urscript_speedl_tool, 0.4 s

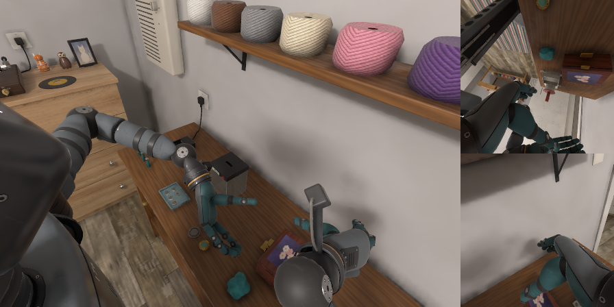R 204 393 250, 5 63 78, 100 1 -8, 96, tips 15 -12 123, 21 106 124, 4 106 125, -13 107 122, -28 104 102. L 41 457 287, 91 4 -42, 30 -75 59, 96, tips 15 12 123, 21 -106 124, 4 -106 125, -13 -107 122, -28 -104 102. Camera 687, 1 64 77, 100 -2 0

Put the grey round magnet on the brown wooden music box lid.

speedl(in_tool([0.000, 0.000, 0.000, 0.00, 0.00, 0.00]), a=5) # right
rq_move(0) # right
set_thumb([0.000, 0.000, 0.000]) # right
set_index([0.000, 0.000, 0.000]) # right
set_middle([0.000, 0.000, 0.000]) # right
set_ring([0.000, 0.000, 0.000]) # right
set_little([0.000, 0.000, 0.000]) # right
speedl(in_tool([-0.060, -0.053, 0.012, -0.36, -0.01, -1.15]), a=5) # left
rq_move(0) # left
set_thumb([0.000, 0.000, 0.000]) # left
set_index([0.000, 0.000, 0.000]) # left
set_middle([0.000, 0.000, 0.000]) # left
set_ring([0.000, 0.000, 0.000]) # left
set_little([0.000, 0.000, 0.000]) # left
